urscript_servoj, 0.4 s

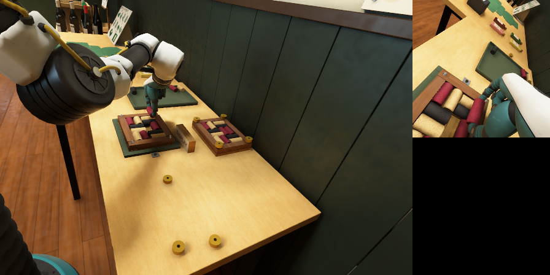R joints 10 34 85 54 -65 -37, 467 -398 76, 0 -1 -100, 87 50 0, 27, tips 15 18 124, 15 75 125, 6 45 63, -10 42 56, -22 42 51. Torso joints 442. Base. Camera -224 -567 430, 85 -4 -53, 5 -99 15
servoj([0.1715, 0.5974, 1.4784, 0.9494, -1.1314, -0.6379])
rq_move(183)
set_thumb([0.015, 0.018, 0.124])
set_index([0.015, 0.075, 0.125])
set_middle([0.006, 0.045, 0.063])
set_ring([-0.010, 0.042, 0.056])
set_little([-0.022, 0.042, 0.051])
set_torso([0.442])
set_base([0.000, 0.000, 0.0000])

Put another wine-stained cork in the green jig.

servoj([0.1880, 0.5860, 1.4597, 0.9404, -1.1385, -0.6461])
rq_move(224)
set_thumb([0.016, 0.038, 0.120])
set_index([0.017, 0.055, 0.121])
set_middle([0.006, 0.044, 0.063])
set_ring([-0.011, 0.043, 0.056])
set_little([-0.021, 0.041, 0.051])
set_base([-0.048, -0.004, -0.0020])
